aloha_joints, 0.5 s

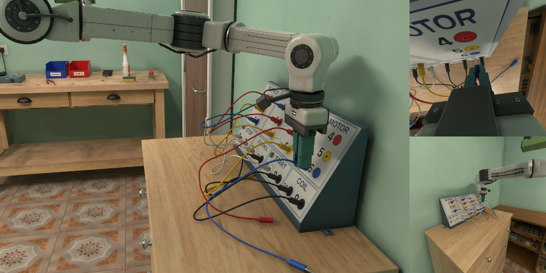R joints -13 85 92 63 -84 -84 -50, 896 -223 152, 4 0 -100, -1 -100 0, 11. Torso joints 591. Base. Camera 544 -863 451, 20 92 -33, 98 -21 1
[-0.228, 1.476, 1.606, 1.102, -1.471, -1.470, -0.875, 0.12, 0.591, 0.000, 0.000, 0.000]

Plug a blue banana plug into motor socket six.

[-0.225, 1.474, 1.606, 1.095, -1.469, -1.468, -0.872, 0.00, 0.591, 0.000, 0.000, 0.000]
